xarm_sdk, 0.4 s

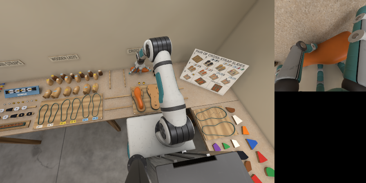R 740 44 26, 27 0 -96, 96 2 27, 51, tips 0 -26 148, 112 -36 130, 23 32 147, -21 29 147, -112 -36 129. Base. Camera 9 177 862, 48 -7 -87, -15 -99 0
arm.set_servo_cartesian([739.6, 44.3, 26.0, 164.2, 0.4, 91.3])
arm.set_gripper_position(275)
arm.move_thumb(0.0, -26.1, 147.5)
arm.move_index(111.7, -36.3, 130.3)
arm.move_middle(22.9, 31.6, 147.1)
arm.move_ring(-20.6, 28.9, 147.3)
arm.move_little(-112.4, -36.3, 129.0)
base.move(0.0, 0.0, 0.0)

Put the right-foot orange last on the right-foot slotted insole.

arm.set_servo_cartesian([739.9, 44.3, 25.9, 164.2, 0.4, 91.3])
arm.set_gripper_position(158)
arm.move_thumb(0.0, -10.3, 138.4)
arm.move_index(103.0, -34.1, 137.0)
arm.move_middle(12.5, 17.6, 141.0)
arm.move_ring(-9.4, 13.1, 139.3)
arm.move_little(-106.4, -34.3, 134.1)
base.move(0.2, 0.0, 0.0)
